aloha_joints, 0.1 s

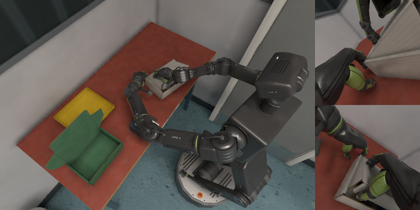R joints 67 5 -72 89 20 -91 72, 557 57 985, 17 0 -99, 98 -3 17, 83, tips 16 -2 124, 24 96 125, 6 96 125, -10 40 65, -21 39 59. L joints 63 28 -65 53 118 -42 -64, 663 101 926, 22 -37 -90, -47 77 -43, 34, tips 15 -22 124, 24 -71 125, 6 -71 125, -10 -40 66, -21 -39 59. Torso joints 456. Base. Camera 44 604 1969, 35 -37 -86, -68 -73 3
[1.108, 0.481, -1.136, 0.925, 2.056, -0.732, -1.117, 0.36, 0.015, -0.022, 0.124, 0.024, -0.071, 0.125, 0.006, -0.071, 0.125, -0.010, -0.040, 0.066, -0.021, -0.039, 0.059, 1.166, 0.095, -1.248, 1.557, 0.350, -1.595, 1.257, 0.86, 0.016, -0.002, 0.124, 0.024, 0.096, 0.125, 0.006, 0.096, 0.125, -0.010, 0.040, 0.065, -0.021, 0.039, 0.059, 0.456, 0.000, 0.000, 0.000]

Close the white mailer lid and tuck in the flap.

[1.107, 0.481, -1.135, 0.926, 2.056, -0.733, -1.121, 0.36, 0.015, -0.022, 0.124, 0.024, -0.071, 0.125, 0.006, -0.071, 0.125, -0.010, -0.040, 0.066, -0.020, -0.039, 0.059, 1.162, 0.097, -1.247, 1.551, 0.358, -1.590, 1.252, 0.93, 0.015, -0.006, 0.124, 0.024, 0.101, 0.125, 0.006, 0.101, 0.125, -0.010, 0.040, 0.066, -0.021, 0.039, 0.060, 0.456, 0.000, 0.000, 0.000]
